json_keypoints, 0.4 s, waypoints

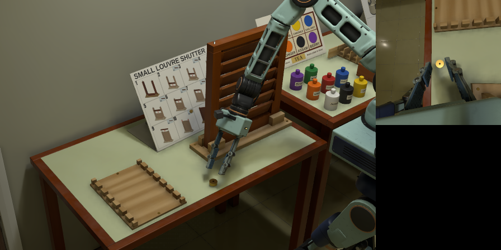R 387 350 73, -11 52 -85, 98 21 0, 40. Base. Camera -685 1302 1169, 66 -51 -55, -61 -80 1
{"arm": {"points": [400.2, 287.6, 175.0, 357.5, 343.7, 73.3, 416.1, 356.5, 73.5]}, "base": [0.0, 0.0, 0.000]}

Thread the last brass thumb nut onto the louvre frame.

{"arm": {"points": [398.4, 297.9, 127.9, 357.4, 354.5, 26.3, 413.1, 366.5, 26.5]}, "base": [0.1, 0.1, 0.000]}
